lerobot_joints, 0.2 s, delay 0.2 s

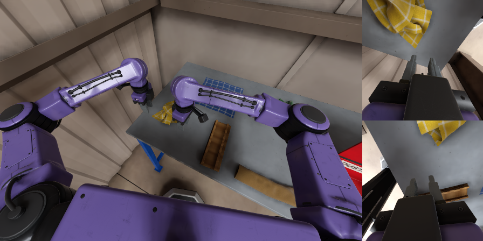R joints 87 13 94 96 -54 -115 54, 426 47 113, 0 0 -100, 92 -38 0, 30. L joints 82 56 100 106 -54 -116 -9, 496 234 113, 0 0 -100, -99 13 0, 30. Torso joints 748. Base. Head 9 56. Camera 120 11 602, 55 8 -83, 15 -99 0
{"right_j1.pos": 87.1, "right_j2.pos": 12.8, "right_j3.pos": 94.1, "right_j4.pos": 96.4, "right_j5.pos": -54.5, "right_j6.pos": -114.6, "right_j7.pos": 53.7, "right_grip.pos": 31, "left_j1.pos": 82.5, "left_j2.pos": 55.7, "left_j3.pos": 100.3, "left_j4.pos": 105.8, "left_j5.pos": -54.2, "left_j6.pos": -116.4, "left_j7.pos": -9.1, "left_grip.pos": 32, "t1.pos": 748.3, "forward.pos": 0.0, "left.pos": 0.0, "turn_left.pos": 0.0, "pan.pos": 8.7, "tilt.pos": 56.1}

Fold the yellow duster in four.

{"right_j1.pos": 85.7, "right_j2.pos": 11.0, "right_j3.pos": 93.9, "right_j4.pos": 91.3, "right_j5.pos": -56.4, "right_j6.pos": -114.0, "right_j7.pos": 49.5, "right_grip.pos": 63, "left_j1.pos": 81.2, "left_j2.pos": 53.6, "left_j3.pos": 100.2, "left_j4.pos": 103.5, "left_j5.pos": -56.1, "left_j6.pos": -115.7, "left_j7.pos": -14.3, "left_grip.pos": 32, "t1.pos": 748.2, "forward.pos": 0.0, "left.pos": 0.0, "turn_left.pos": 0.0, "pan.pos": 8.7, "tilt.pos": 55.9}
